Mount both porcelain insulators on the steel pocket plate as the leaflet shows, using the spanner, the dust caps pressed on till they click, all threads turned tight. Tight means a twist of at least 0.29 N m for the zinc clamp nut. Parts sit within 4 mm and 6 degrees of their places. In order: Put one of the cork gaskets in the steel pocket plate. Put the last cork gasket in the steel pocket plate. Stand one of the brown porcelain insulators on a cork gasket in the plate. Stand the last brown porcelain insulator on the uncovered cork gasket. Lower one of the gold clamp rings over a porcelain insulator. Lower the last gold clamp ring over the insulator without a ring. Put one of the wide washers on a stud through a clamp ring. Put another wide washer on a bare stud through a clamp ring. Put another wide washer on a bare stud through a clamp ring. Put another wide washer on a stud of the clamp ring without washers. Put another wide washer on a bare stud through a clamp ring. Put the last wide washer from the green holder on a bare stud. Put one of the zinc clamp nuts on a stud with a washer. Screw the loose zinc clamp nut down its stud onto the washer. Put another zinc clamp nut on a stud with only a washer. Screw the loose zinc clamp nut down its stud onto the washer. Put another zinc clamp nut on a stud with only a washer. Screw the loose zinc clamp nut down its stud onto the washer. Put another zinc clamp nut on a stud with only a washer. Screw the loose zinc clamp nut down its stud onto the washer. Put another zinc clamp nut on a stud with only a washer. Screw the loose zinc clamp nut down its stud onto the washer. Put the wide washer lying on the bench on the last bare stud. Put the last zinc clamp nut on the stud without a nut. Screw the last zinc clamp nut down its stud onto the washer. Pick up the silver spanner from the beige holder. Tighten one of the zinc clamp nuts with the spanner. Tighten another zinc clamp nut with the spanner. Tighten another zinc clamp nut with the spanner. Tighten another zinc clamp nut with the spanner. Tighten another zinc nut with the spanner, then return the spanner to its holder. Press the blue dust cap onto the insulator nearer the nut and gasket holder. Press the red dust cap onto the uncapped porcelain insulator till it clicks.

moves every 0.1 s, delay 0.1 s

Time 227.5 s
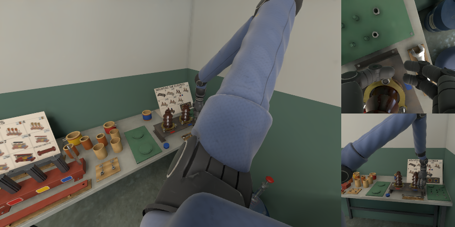C533 R556643454499600499511499401017t500481658i515520660m485520660e586481375 E432532

R497499515
R491498500
R487497491
R485497492
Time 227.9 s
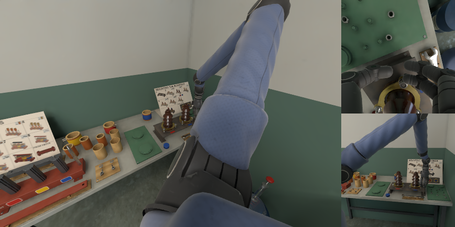C533 R553643456500600499511499401020t500478658i515520660m485521660e584481376 E432532

R483499496m500499500
R487500495
R491500493
R496499494
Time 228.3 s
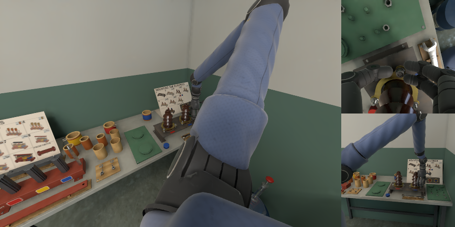C533 R548643455500600500511500401020t500478658i515520660m485521660e583481377 E432532

hold
hold
hold
R496498494500500503500
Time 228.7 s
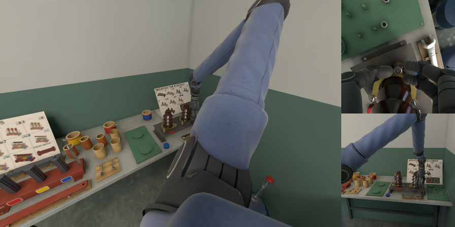C533 R547643454500600500511500401020t500478658i515520660m485520660e583481377 E432532

R493498490500500505500
R499498492500500501500
R507499496500500497500e498504505
R513500495500500497500t500503499
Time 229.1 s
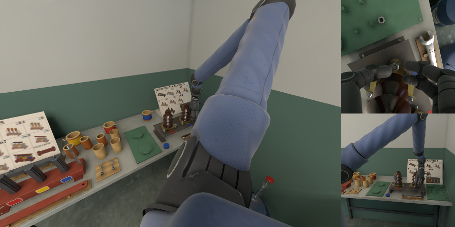C533 R547643452499600500511500401023t500475659i515520660m485520660e585481375 E432532

R516500491t500504499
R512500485t500506499
R507500482t500509497
R508499488t500510497
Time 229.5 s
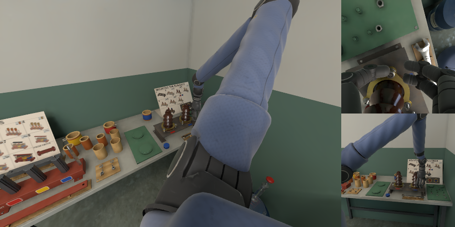C533 R552643447500600500511500401023t500475660i515520660m485520660e587479372 E432532

R511499499t500508497
R512499518t500501500
R507500530t500498501
R502500526t500496501
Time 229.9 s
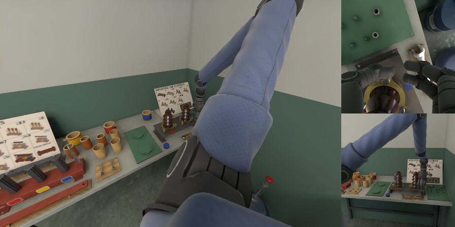C533 R556643454499600499511500401017t500481658i515520660m485520660e586481375 E432532

R497498515
R491497501
R487497491
R485498492
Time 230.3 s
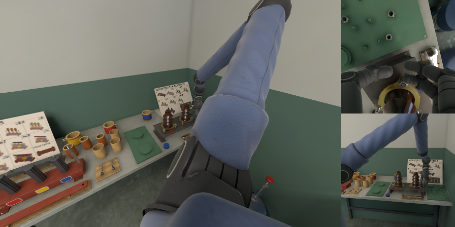C533 R554643457500600499511499401020t500478658i515520660m485520660e585482376 E432532

R481499495
R482500491500500502500m500498499
R484500485500500504500
R496498487500500501500
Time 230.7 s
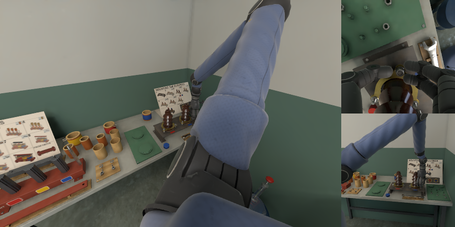C533 R546644452497600500511500401020t500478658i515520660m485521660e586482375 E432532

R507497493500500497500
R513499494
R515500491t500504499
R512501486t500506499
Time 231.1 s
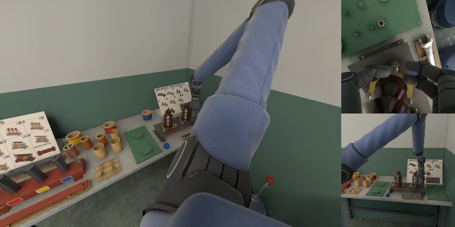C533 R550643451500600500512500401027t500471660i515520660m485520660e586480374 E432532

R508501482t500509497
R510500487t500513496
R512499498t500512496
R512499517t500503499
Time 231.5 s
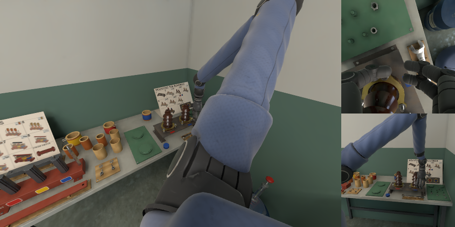C533 R553643447500600500511500401018t500480658i515520660m485520660e587479371 E432532

R507500530t500498500
R502500527t500496501
R497498516
R491497500
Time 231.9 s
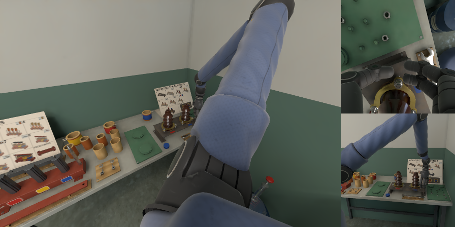C533 R556644457499600499511499401019t500479658i515520660m485520660e585482376 E432532

R487497491
R485498492
R482499496
R486500495
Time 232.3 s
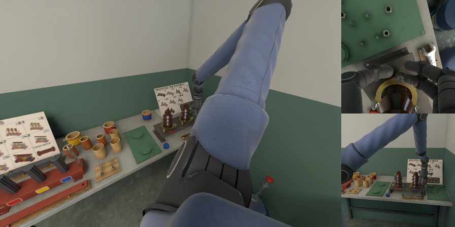C533 R550643456500600500512500401020t500479658i515520660m485522661e584482377 E432532

R491500492
R496499493
hold
hold
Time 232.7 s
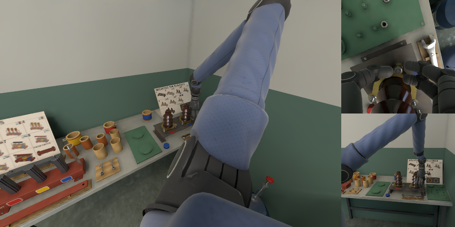C533 R547643453500600500511500401019t500479658i515520660m485520660e584481376 E432532

hold
R496499495500500502500
R493499491500500504500
R500498493500500501500
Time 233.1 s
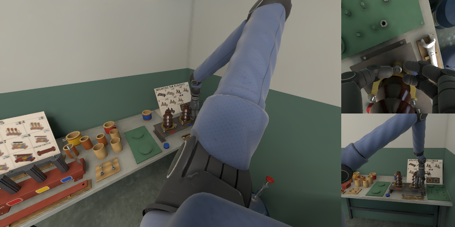C533 R546643452498600500511500401020t500478658i515520660m485520660e586481375 E432532

R508498495500500497500
R513499494
R515500491
R512501485500501499500t500505499
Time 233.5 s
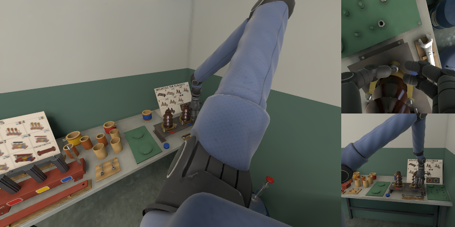C533 R550643451499600500512500401026t500472660i515520660m485520660e586480374 E432532

R508501482t500509498
R509500488t500512496
R512499500t500510497
R512499518t500501499
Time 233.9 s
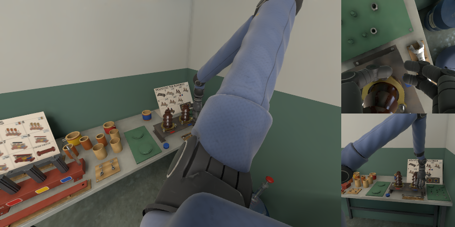C533 R555643448500600500511500401017t500481658i515520660m485520660e587478372 E432532

R507499530t500497501
R502500526t500496501
R496499514
R491497501
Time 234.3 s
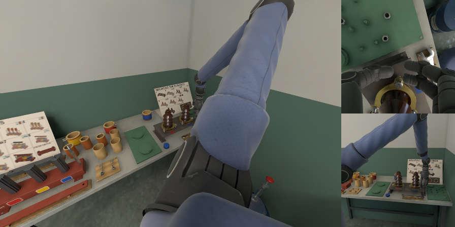C533 R556644458500600499511499401019t500478659i515520660m485520660e584482376 E432532

R487497491
R485498492
R481499496
R486500495500500500500
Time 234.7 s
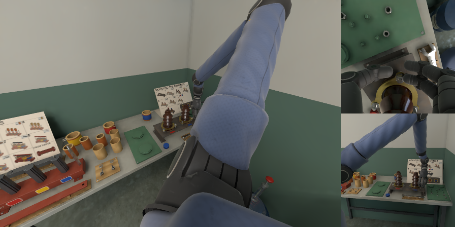C533 R550643456500600500511500401020t500478659i515520660m485522661e583482377 E432532

R491500492e503506503
R496499493
hold
hold
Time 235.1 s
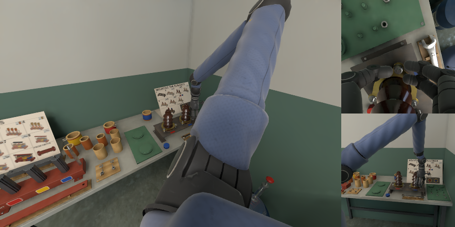C533 R547643454500600500511500401020t500478659i515520660m485521660e584482376 E432532

hold
R501495499t500498500i500502500m500502500
R502491499
R510486500i500502500
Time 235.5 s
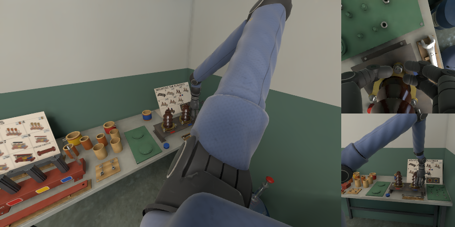C533 R548642454500600500511500401022t500477658i515521660m485522660e584481375 E432532

R521486502
R534496507500503500500
R544509512500506500500
R546519516500508500500
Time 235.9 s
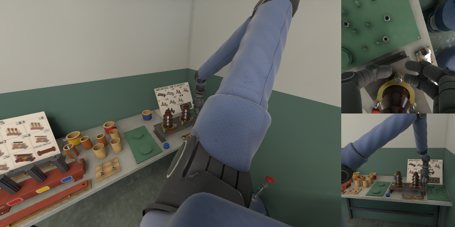C532 R562641458500600500506500400023t500476658i515522660m485522660e587481374 E432532

R545522518500510500500
R542523518501510500500
R541521517501510500500
R531516513501508499500
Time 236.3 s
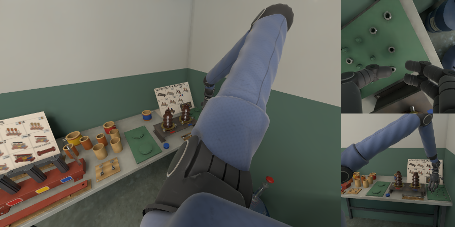C533 R582653466499600499490499401024t500476658i515522660m485522660e591491378 E432532

R519509508501505499500
R509504503
hold
hold
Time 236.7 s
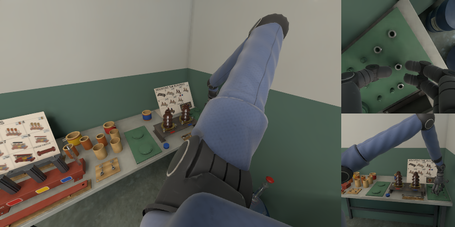C533 R586655468500600500487500401024t500476658i515522660m485522660e592494380 E432532

hold
hold
R499501499500498500500
R498503499500495500500
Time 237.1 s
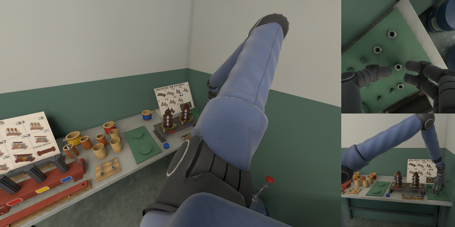C533 R586655468500600500488500401024t500476658i515522660m485522660e592494380 E432532

R497503499500493500500
R497503499501494500500
R498504499
R500504499500498500500
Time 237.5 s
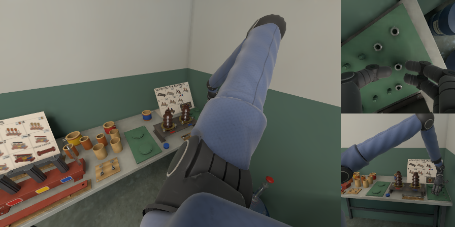C533 R585658468500600500496500400024t500476658i515522660m485522660e591495381 E432532

R500504499
R499504499500498500500
R498504499
R499504499500498500500
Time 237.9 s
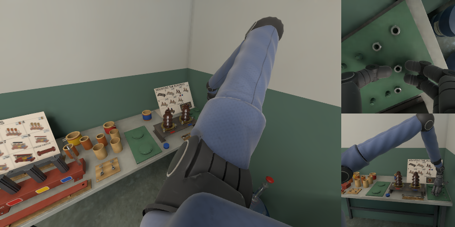C533 R585660468500600500499500400024t500476658i515522660m485522660e590496382 E432532

R499504499
R499504499
R500504499
R500503499
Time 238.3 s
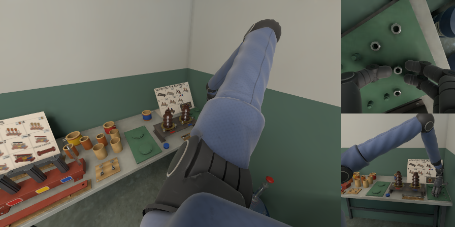C533 R585663468500600500500500400023t500476658i515522660m485522660e590498383 E432532

R500498499
hold
hold
hold
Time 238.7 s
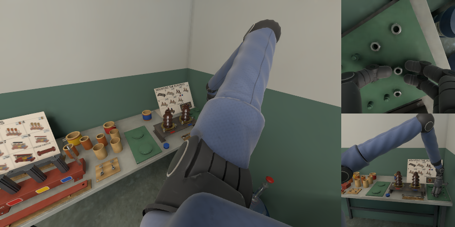C533 R585663468500600500500500400024t500476658i515522660m485522660e590498383 E432532

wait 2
Rt500505500i500496500m500496500
R500499499t500506500i500495500m500495500
Rm500495500
Rt500503500i500495500m500495500
R499500499t500502500i500495500m500495500
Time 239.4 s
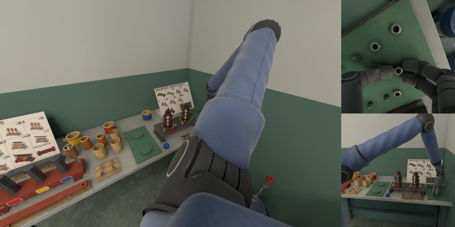C533 R585663468500600500500500400012t500482658i515517660m485517660e590498384 E432532

Rt500503500i500495500m500495500
Rt500503500i500496500m500495500
Rt500503500i500496500m500495500
R500499499t500498500i500495500m500495500
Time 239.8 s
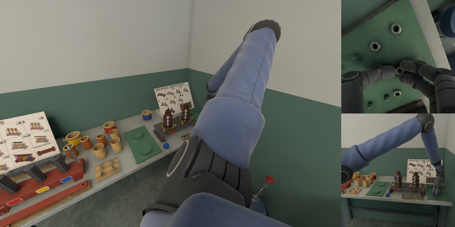C533 R585663468500600500500500400005t500485658i515512660m485512660e590498384 E432532

Rt500498500m500495500
R500500499t500501500i500500499m500500499
Rt500504499i500500499m500499499
Rt500505498
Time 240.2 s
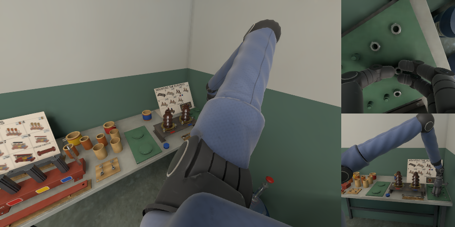C533 R585663468500600500500500400005t500483659i515511660m485510660e590498384 E432532

R500499499i500498499m500498499
hold
Rt500503499
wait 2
R500495499
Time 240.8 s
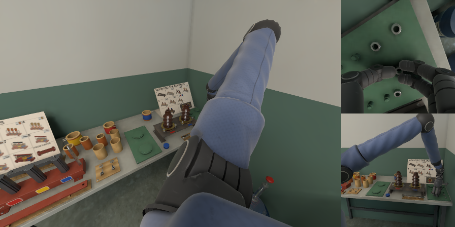C533 R585663468500600500500500400004t500484658i515511660m485510660e590498384 E432532

R499489498
R495478496
R490468492
R483459486
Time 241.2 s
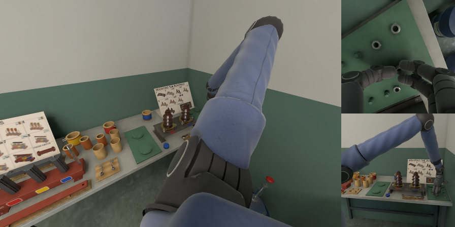C533 R583656467500600500500500400003t500485658i515511660m485510660e589491379 E432532

R475454480500501500500
R469458476500505500500
R465466473500512500500
R462479471499524500500
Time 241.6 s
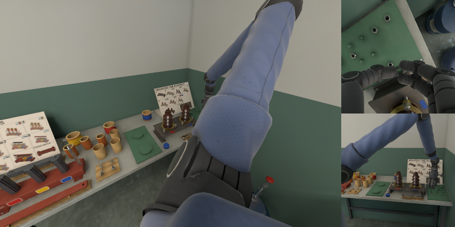C533 R570637457501600501491501400003t500485658i515511660m485510660e590478369 E432532

R461490469499535501500
R462497469499538501500
R462499468499539501500
R460499471499538501500
